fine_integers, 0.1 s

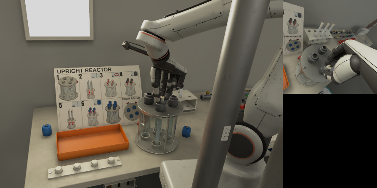R 394 150 254, 0 0 -100, 72 -69 0, 23, tips 21 46 176, 34 89 177, 10 91 178, -14 56 89, -31 56 81. Base. Camera -405 374 642, 89 -16 -42, -15 -99 7
39361,14987,25357,-28889,-12287,34,2278,2100,4555,17633,3358,8852,17742,950,9074,17793,-1389,5609,8934,-3071,5552,8086,0,0,0

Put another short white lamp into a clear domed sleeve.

39494,14885,26709,-28842,-12416,43,3233,2098,3962,17632,3361,9297,17747,934,9435,17788,-1389,5709,9334,-2971,5552,8386,3,-5,-2
